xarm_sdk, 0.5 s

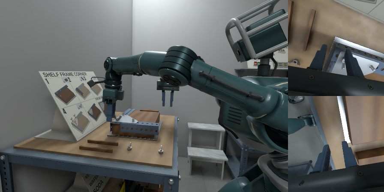R 378 -168 968, 0 0 -100, 100 0 0, 27. L 596 55 945, 9 -4 -100, 13 -99 5, 40. Base. Camera 338 688 1133, 19 -97 -15, -98 -19 2
right.set_servo_cartesian([377.8, -168.3, 967.8, -179.9, 0.3, 90.0])
right.set_gripper_position(209)
left.set_servo_cartesian([596.0, 54.6, 944.5, 177.1, -4.7, 7.9])
left.set_gripper_position(306)
base.move(0.0, 0.0, 0.0)

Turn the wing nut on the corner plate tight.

right.set_servo_cartesian([377.7, -168.6, 967.9, -179.9, 0.2, 90.0])
left.set_servo_cartesian([553.3, 35.9, 944.2, 176.6, -4.6, 17.6])
left.set_gripper_position(310)
base.move(0.1, -0.1, 0.0)
